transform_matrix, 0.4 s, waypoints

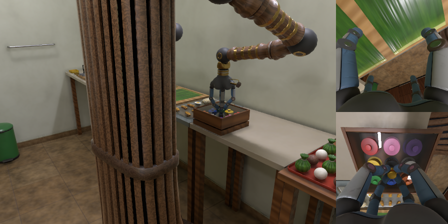R 532 26 110, -1 -1 -100, -59 81 0, 20, tips 0 -19 178, 19 1 178, -1 20 178, -20 0 178. L 617 736 164, 0 0 -100, 0 -100 0, 195, tips 0 110 179, 110 0 179, 0 -110 179, -110 0 179. Base. Camera -667 -752 581, 67 67 -34, 70 -71 -2
right matrix: -0.807 -0.590 -0.008 0.532 -0.590 0.807 -0.006 0.026 0.010 0.000 -1.000 0.110; gripper: 0.020; thumb: 0.000 -0.019 0.178; index: 0.019 0.001 0.178; middle: -0.001 0.020 0.178; ring: -0.020 0.000 0.178
left matrix: 1.000 -0.001 -0.002 0.617 -0.001 -1.000 0.000 0.736 -0.002 0.000 -1.000 0.164; gripper: 0.195; thumb: 0.000 0.110 0.179; index: 0.110 0.000 0.179; middle: 0.000 -0.110 0.179; ring: -0.110 0.000 0.179
base: 0.000 0.000 0.000

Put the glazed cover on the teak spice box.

right matrix: -0.808 -0.590 -0.008 0.532 -0.590 0.808 -0.006 0.026 0.010 0.000 -1.000 0.103; gripper: 0.005; thumb: -0.002 0.005 0.163; index: -0.017 -0.001 0.153; middle: 0.001 -0.015 0.155; ring: 0.011 0.001 0.158
left matrix: 1.000 -0.001 -0.002 0.617 -0.001 -1.000 0.000 0.736 -0.002 0.000 -1.000 0.163
